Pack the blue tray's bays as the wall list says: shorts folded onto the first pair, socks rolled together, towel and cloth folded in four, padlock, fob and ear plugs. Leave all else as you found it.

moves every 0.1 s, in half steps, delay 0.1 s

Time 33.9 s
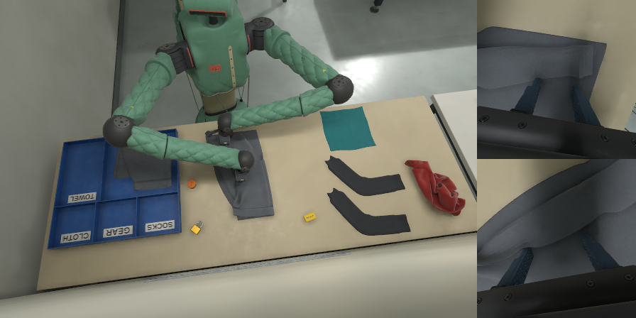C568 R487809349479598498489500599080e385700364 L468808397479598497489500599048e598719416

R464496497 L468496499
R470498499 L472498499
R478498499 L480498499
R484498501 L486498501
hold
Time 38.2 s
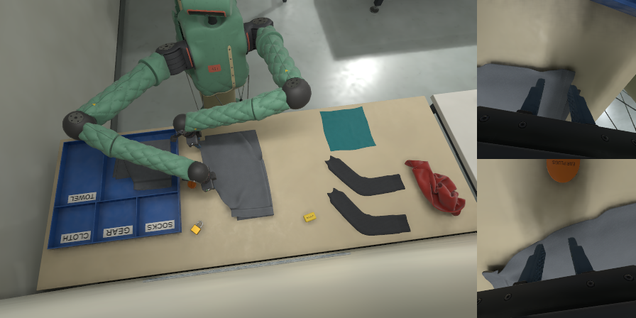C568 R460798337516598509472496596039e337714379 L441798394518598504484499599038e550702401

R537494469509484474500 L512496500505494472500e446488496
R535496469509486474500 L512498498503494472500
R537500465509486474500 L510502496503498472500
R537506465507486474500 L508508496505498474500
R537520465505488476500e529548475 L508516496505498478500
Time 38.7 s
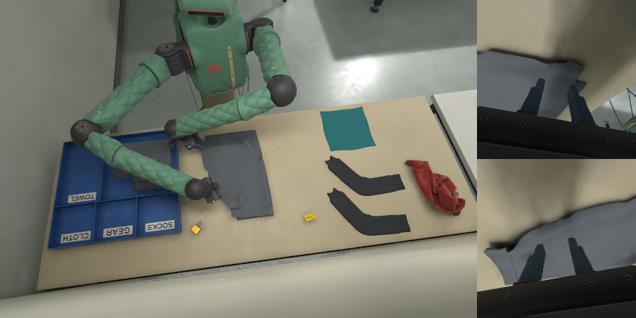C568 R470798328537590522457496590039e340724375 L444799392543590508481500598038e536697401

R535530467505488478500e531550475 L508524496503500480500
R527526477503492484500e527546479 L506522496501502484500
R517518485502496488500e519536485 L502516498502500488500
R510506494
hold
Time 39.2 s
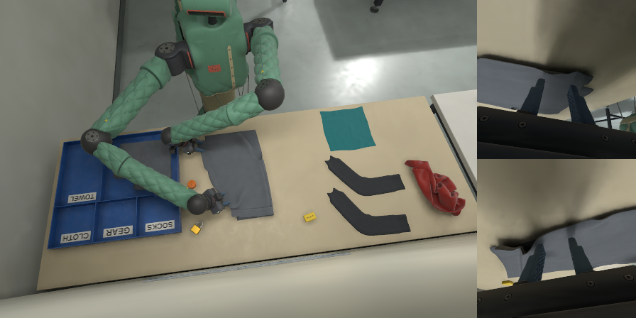C568 R477805320549582529450500586039e345734371 L445805390556582512480500598038e525699400

R502496502500500500500
L502498502
R500498502 L502500502
R500506502 L504506502
R500514502 L504514502
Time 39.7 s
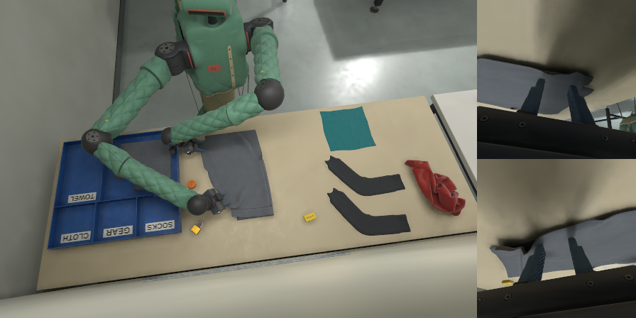C568 R477805320550582529449500586039e345734371 L445805391556582512480500598038e525700399

R502518502 L506518502
R502516504 L506516504
hold
R500502504500500500497
R500502502500500500490 L502502502
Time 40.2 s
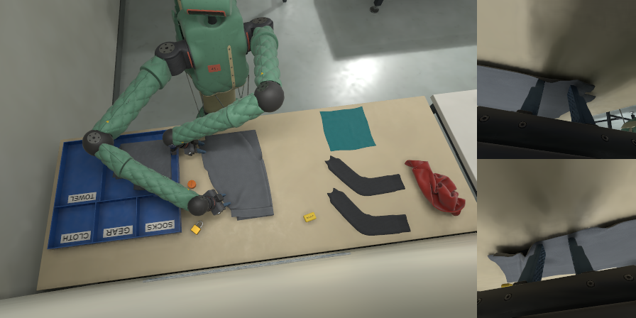C568 R477809320550582529449500586039e345736370 L446809391556582511480500598038e525702399

R500502502500500502490
R502502502500500502490
R502502502500500500505
R502502504498500500509
R500502504
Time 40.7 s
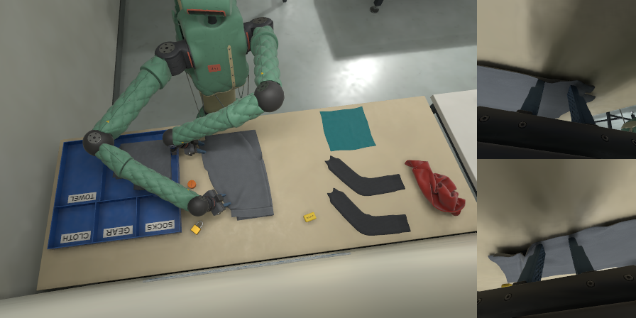C568 R477809320550582529450500586040e346736370 L446809391556582512480500598038e525702399

hold
hold
R502502502500500500497 L502502502500500500497
R502502502500500500508
R500502504500500500497 L502502504500500500497
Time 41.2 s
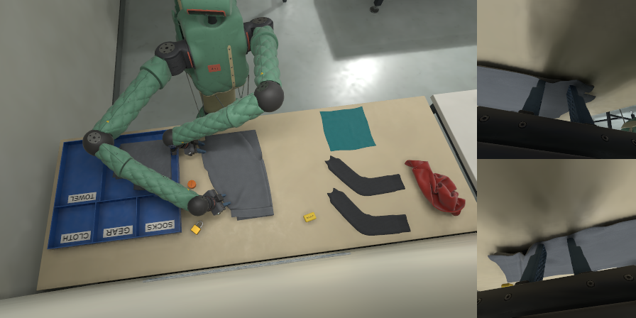C568 R477809320550582529449500586035e345736370 L446809390556582512480500598035e525702399

hold
L500502504500500502497
R502502502498500502497
L502502504500500500497
R502502504500500500497
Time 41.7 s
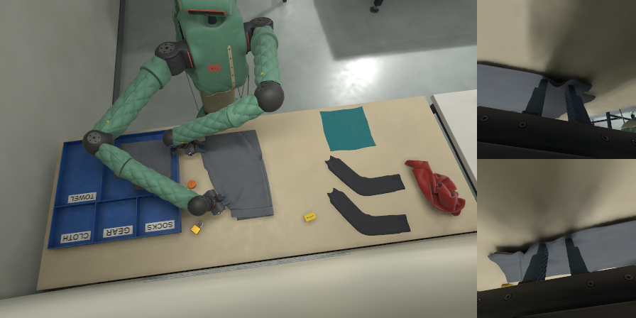C568 R477809320550582529449500586030e345736370 L446809391556582512480500598028e525702399

L500502502500500500497
R502502502500500500497
L502502504500500502497
R502502502498500502497
L502502504500500502497
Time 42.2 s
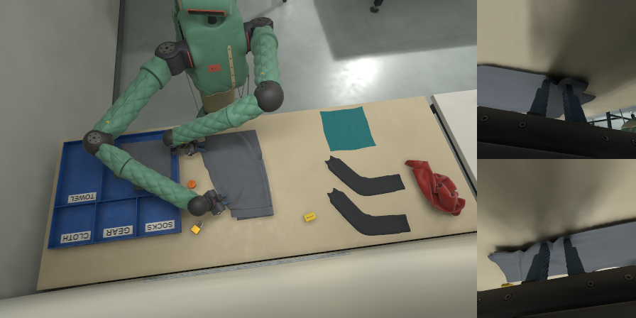C568 R477809320550582529449500586022e345737370 L446809390556582512480500598022e524702399

R502502504500500500497
L500502504500500500497
R500502502498500500497
L502502504500500500497
R502502502500500500497
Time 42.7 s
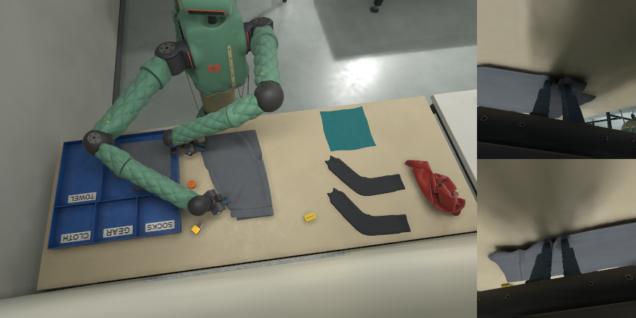C568 R477809320550582529449500586017e345736370 L446809390557582511480500598015e524702399

L502502504500502502497
R502502502500500502497
L502502502500500500497
R502502504498500500497
L500502504500500500497
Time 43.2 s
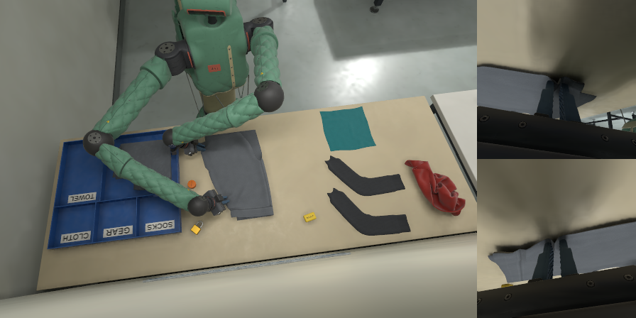C568 R477809320550582529449500586008e346736370 L446809390557582511480500598011e525702399

R500502504500500500497
L500502504500500502500
hold
hold
hold
R506492504498500506490 L506488506500500504500
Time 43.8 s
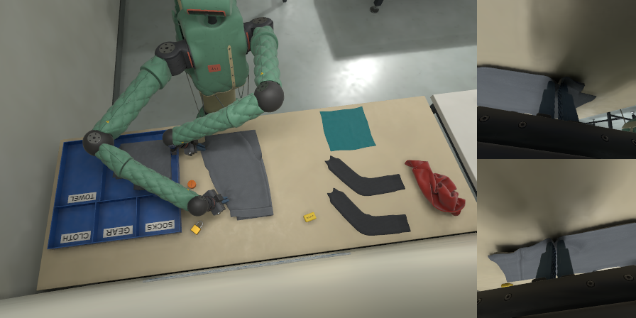C568 R477809320550581529449500586005e345737370 L446809390556582511480500598007e525702399

R510480504498500510500 L512472506500500510500e532488505
R516464503497500514500e535466485 L522452507499500516495
R518452505497500518500 L526436509497500518500
R522446507497500520500 L530432511497500520500
R522450505497500520500 L530436509499498520500
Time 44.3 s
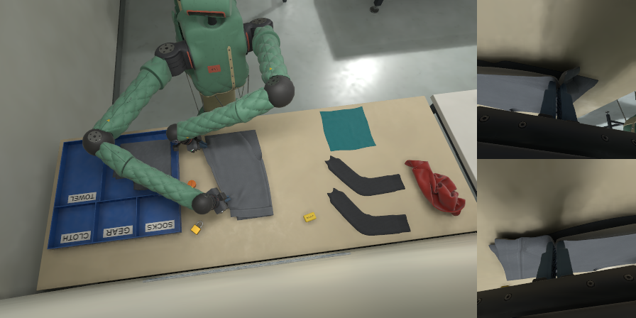C568 R480803320542586528450496586004e350729369 L450800391548587510481500598003e536696402

R522452503497500520500 L530440509501498518500e575486517
R522456505497500520500 L530442509499500518500e575486521
R524454505497500520500 L534440509499500520500e581490525
R528454505497498520500 L536442511499500520500
R530454507497498522500 L536444511499500520500
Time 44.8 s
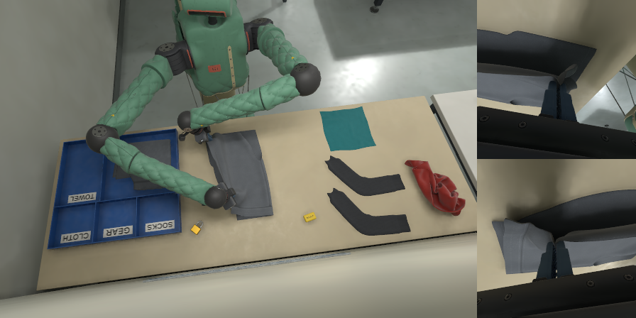C568 R485791321525593526451489587004e362717366 L459783393531595508480498598003e559689409

R530454505497500524500 L540444509499500524500
R530456505497500526500 L540442511499500526500
R532456507495500526500e584458491 L542442510499500524500e596512541
R534456507495500526500e586458493 L544444510497500524500e590514543
R534454507497500526500e588466493 L544444512497500524500e594524545
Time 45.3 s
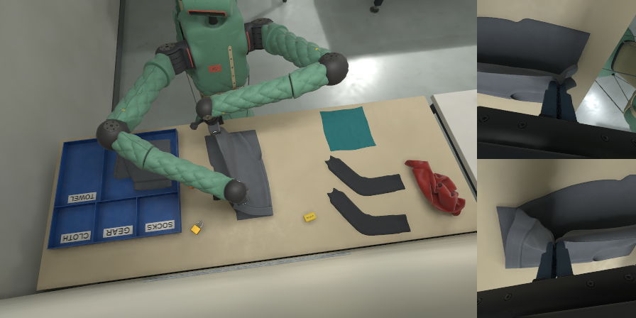C568 R494780323503597524454480587004e379704364 L470768395509599506481496598003e585688420

R536460507497500524500e590472495 L546448512499500524500e592532547
R538464507495500524500 L548452510499500526500e592538551
R540464507495500526500 L552456510499500526500e592542555
R540468507497500526500 L552462512499500524500
R540474509497498524500 L554470512499500522500
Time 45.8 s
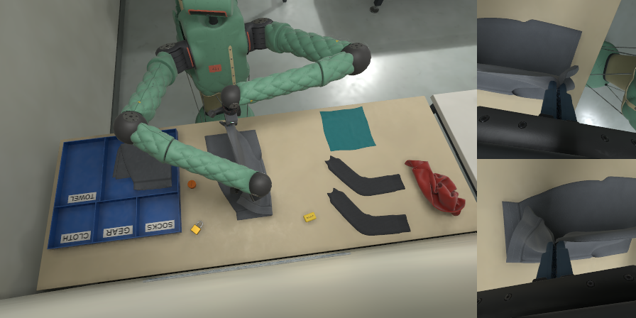C568 R504770324480596521460472588004e400693364 L483755397485599503482494598003e610694435

R542476508497498520500 L554474512499500520500
R542478506497500520500 L556476512499500520500e572548561
R542478506497500520500 L556476512499502520500
R544480508497500518500 L558478512499502518500
R546480506497500518500 L560478510499500518500
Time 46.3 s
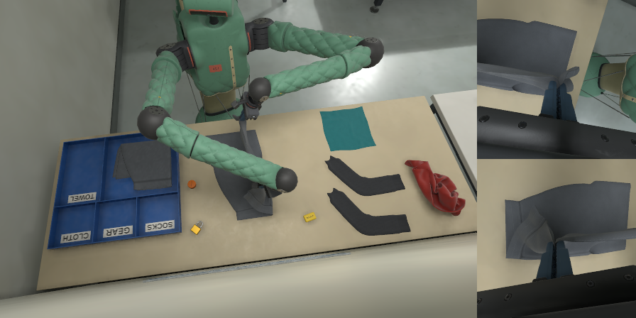C568 R515764326461590519466467588004e422690366 L499748399466594501484493598003e631705452

R546482506497498518500 L560480510499500518500e555546568
R546482506497498518500 L562480512499500518500
R546484508497500520500 L564484512499500518500
R546488506499500518500e603524520 L564486512499502518500
R542492506499498516500e599520524 L558488510501502516500
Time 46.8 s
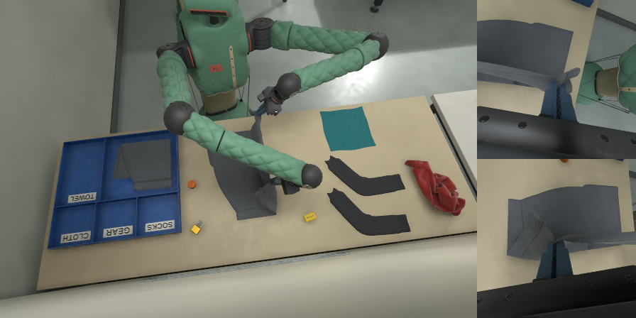C568 R529760328446582518473463589004e444690370 L518743402450586498485493599003e646717473

R536492505497498514500e595510533 L550492508501500514500
R526494503498500510500e587504535 L536494507500500510500
R518492503498500506500e571508527 L524494507500500506500
R506494502e544514512 L510496506
L500498502500502502500
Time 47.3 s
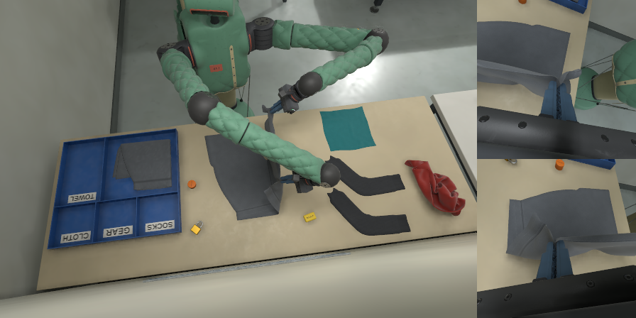C568 R539759329436575517477461589004e463688378 L531741404440580498486492599003e653725487

R496498498
hold
hold
hold
hold
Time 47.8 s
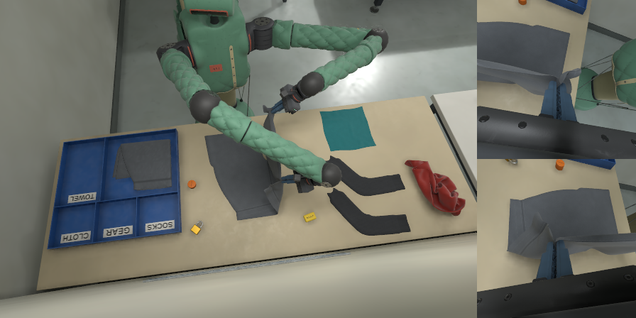C568 R540759329436575517477461589004e464687379 L532742404439579498486492599003e654725489

hold
hold
hold
hold
hold
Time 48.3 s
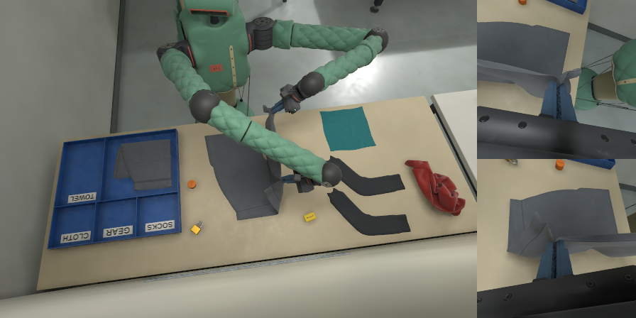C568 R540759329436575517477461589004e464687379 L532742404439579498486492599003e654725489

hold
hold
hold
hold
hold
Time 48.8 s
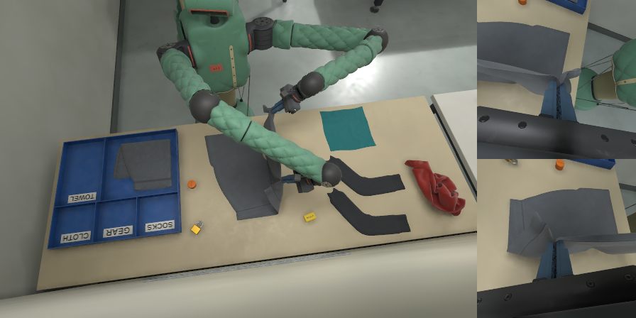C568 R540759329436575517477461589004e464687379 L532742404439579498486492599003e654725489

hold
hold
hold
hold
hold
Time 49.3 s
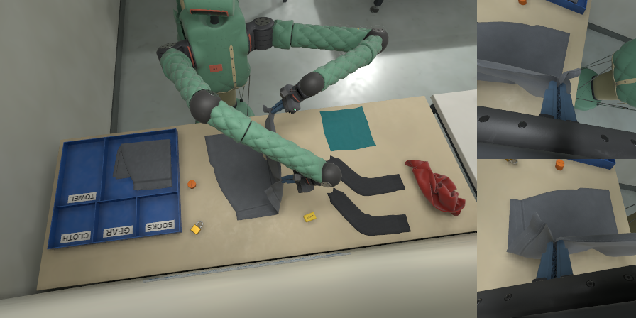C568 R540759329436575517477461589004e464687379 L532742404439579498486492599003e654725489

hold
hold
hold
hold
hold
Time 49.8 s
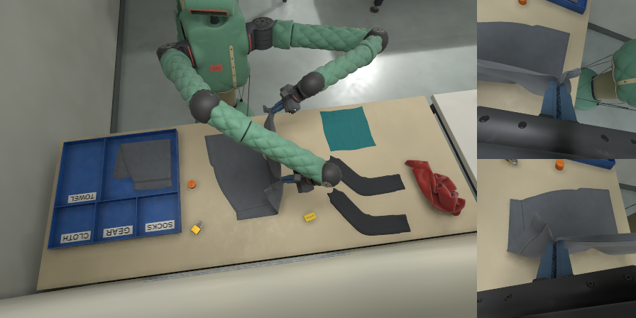C568 R540759329436575517477461589004e464687379 L532742404439579498486492599003e654725489

hold
hold
hold
hold
R488504498500500496500 L484506501502500494500
R476512497502500490500 L472516499501500486500
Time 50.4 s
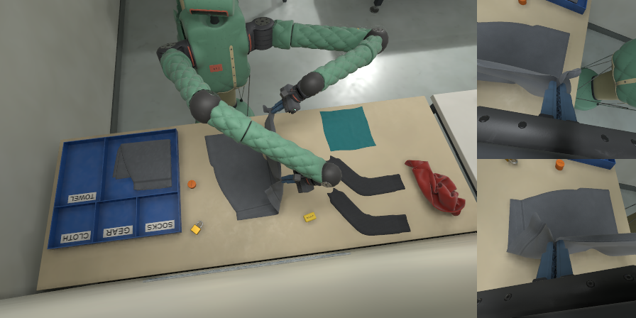C568 R539759329437575517477461589004e464687379 L532742404439579498486492599003e654725489

R464520495501498480500 L456524498503500480500
R456524494501500474500 L446528496503500476500e470470433
R452524494503500472500 L440524496503502472500e459458421
R452524494503500472500 L440518496503502472500
R454526494503500472500 L438516496503500472500
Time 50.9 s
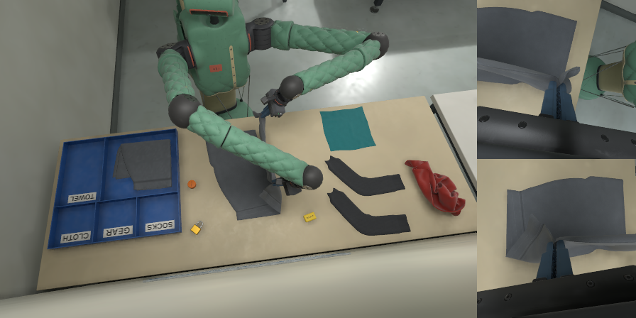C568 R530765327452586518469465588004e447685373 L519749402457590500485493599003e647717474

R456528496503500472500 L440516498505500472500
R458526496503500474500 L444518498505500474500e439460420
R458526494503500476500e433524478 L446524498503500476500e439464426
R460526495501500476500 L448530498503500478500e439474428
R464526495501500476500 L450536498503500478500e435480428
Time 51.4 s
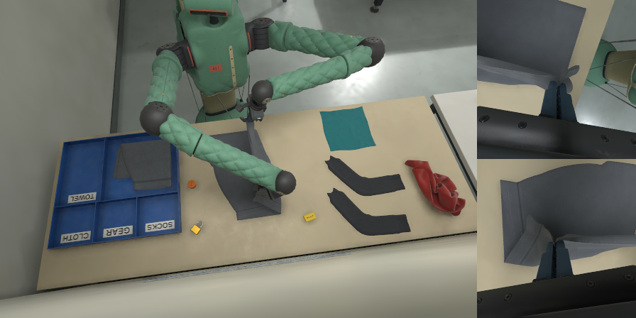C568 R518774326474594521462470587004e423687367 L505755401480598503482494598003e631705453

R464528495501500476500 L450542500503502478500e431484428
R464528495501500478500 L450544498501502478500
R464528497501500478500 L452546498503500478500
R466528497503500476500 L452548498503500476500
R466526495503500476500 L452548500503500478500
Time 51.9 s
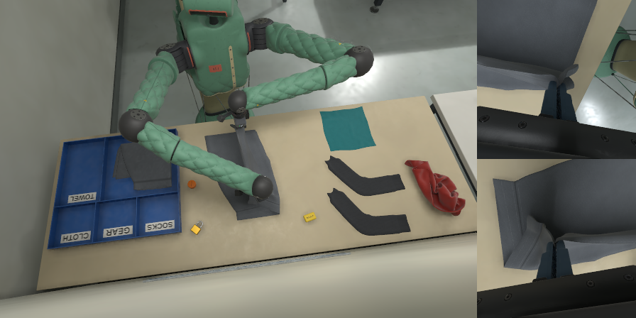C568 R509782325494597523457477587004e403692364 L493768399500600505482495598003e613698435

R466526495501500476500 L454548500501500478500e418494437
R468526497501500476500 L454546500501500478500e412494439
R468524499501500478500 L454540500503500478500
R470524497501500478500 L456542500503500478500
R470524497501500478500e450544498 L456542498501500480500
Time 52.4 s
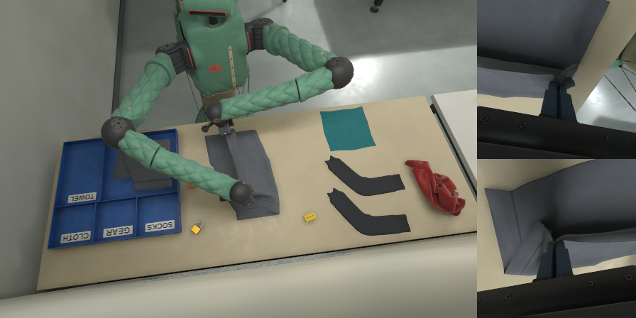C568 R500790324514596525453484587004e384702363 L480781398521598508481496598003e590695419

R470526497501500478500e448546500 L456542498501500480500
R470524497501500480500 L454540500501500480500
R470524497501500480500 L454542500501500478500
R470522497501500478500 L454542500503500478500
R470522497501500478500 L456542500503500480500e405520465
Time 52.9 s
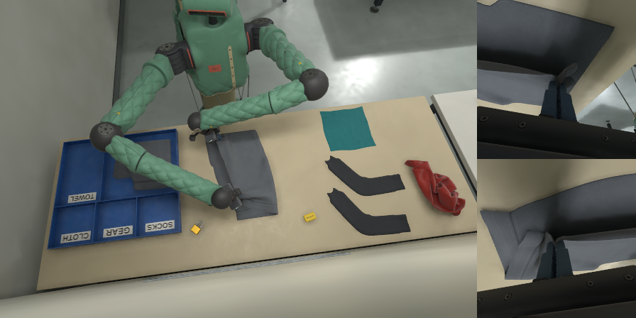C568 R491798323532591528450491586004e368712365 L468793396539592509480499598003e566697407

R470522497499500478500 L456542500501500480500e403522470
R474520499499500480500 L460536499501500482500
R480516499499500482500 L464532501501500484500
R486512497500500488500 L474522503502500488500
R490506498500500492500 L482516503500500492500
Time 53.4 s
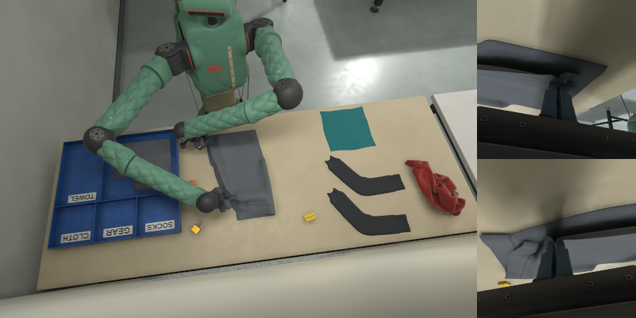C568 R484804322547583529449498586004e354724368 L458803395554583511480500598003e543701400

R496500500 L492508504500500496500
hold
hold
hold
L496498504
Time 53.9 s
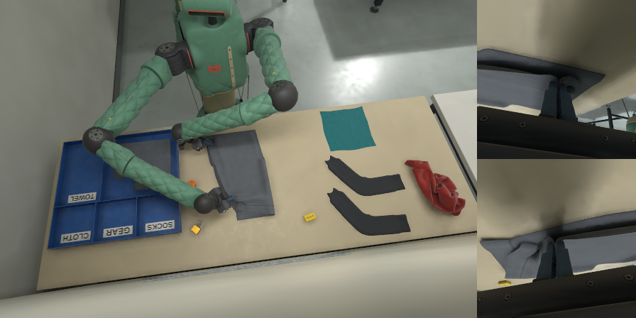C568 R483805322548582530449499586004e352726368 L456805395556582511480500598003e538702399

hold
hold
hold
R500494500498502498537 L498498506500500500537
hold
hold
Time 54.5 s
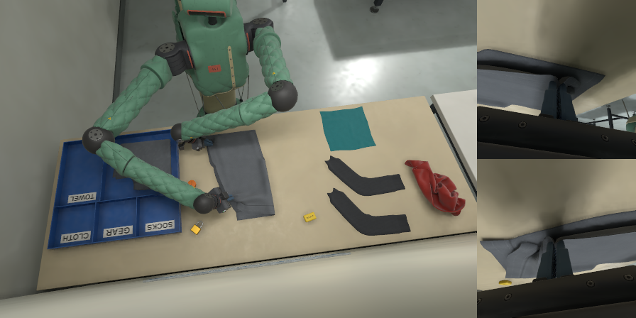C568 R483805322549582529450499586006e351726368 L456805395556582511480500598014e537702399

hold
hold
hold
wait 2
R494484498498502506519 L494484498500500506520
R486470495496504512500 L488472494498502512500
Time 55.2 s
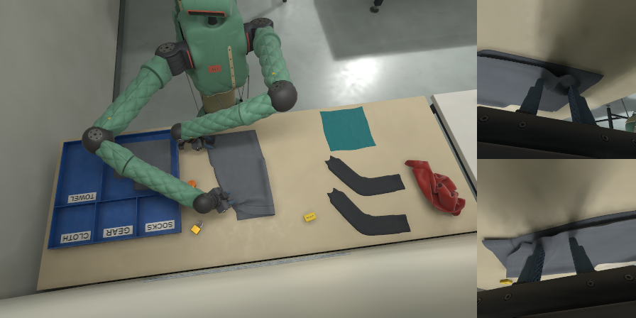C568 R483805321549582529450500586041e351726369 L456805395556582511480500598040e537703399

R480462497495508516500e510462502 L490464492497502516500
R476464499493512520500 L496462490497502520500
R476470505493512518500 L515470483497504520500
R476480513493510514500 L539478479497504518500e572504511
R477486521490510512500 L559484478497504516500e587506517
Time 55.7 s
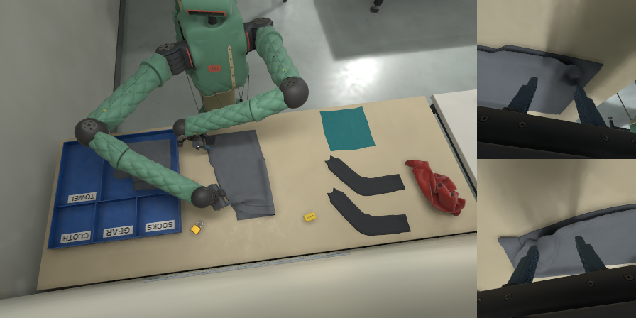C568 R477797321538590520458498591060e350715371 L456796391541591508483499599060e548700401

R475488529490512512500 L575484475497504516500e603508524
R475488539490512512500 L591486475499504516500e615514532
R480490545490510512500 L597488474497504516500e620514540
R482492545490510512500 L595492475497504516500e612522542
R484494547491510514500e494492506 L593494473497504516500e608526544
